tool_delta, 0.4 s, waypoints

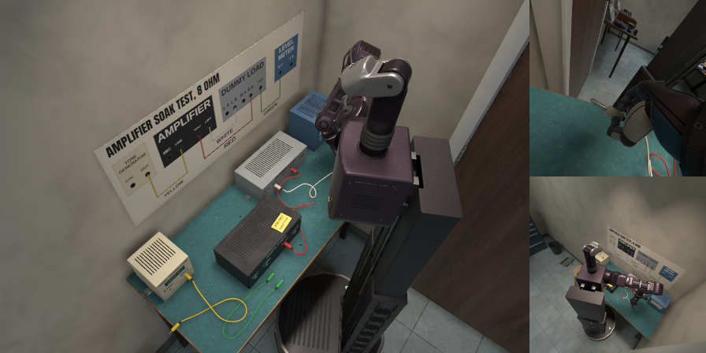R 304 1087 944, 21 97 14, 56 0 -83, 3, tips 15 28 90, 16 49 91, 5 38 53, -8 36 47, -18 35 42. Base. Camera 1234, -1 78 63, 100 2 0

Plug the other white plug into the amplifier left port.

R501499501500500500497t502515492i502485490m500500500r500500500l500500500 B498512514
